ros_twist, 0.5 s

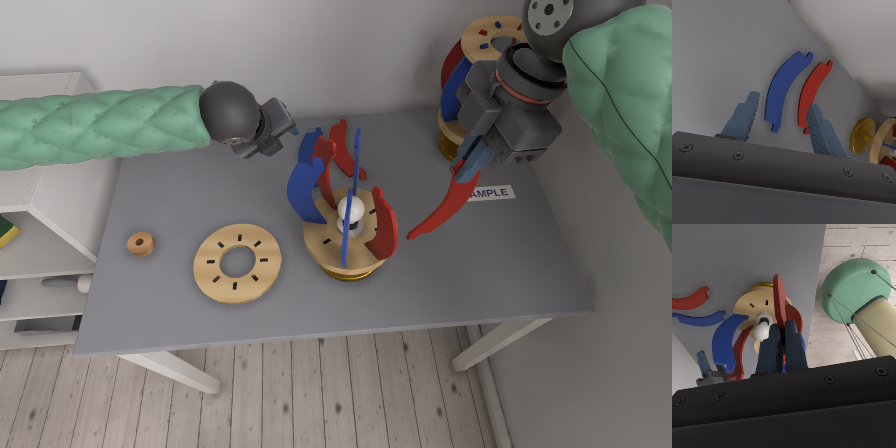R 771 27 312, -15 14 -98, -64 -77 -1, 5. L 804 376 132, 56 12 -82, 74 -51 44, 55. Base. Camera 425 -6 697, 42 28 -86, 55 -84 0

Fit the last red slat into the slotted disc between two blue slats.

right_twist: {linear: {x: 0.066, y: 0.151, z: -0.023}, angular: {x: -0.14, y: -0.22, z: 0.44}}
right_gripper: {position: 0.005}
left_twist: {linear: {x: 0.205, y: -0.050, z: -0.077}, angular: {x: 0.48, y: 0.32, z: -0.44}}
left_gripper: {position: 0.055}
cmd_vel: {linear: {x: 0.000, y: 0.000}, angular: {z: 0.000}}
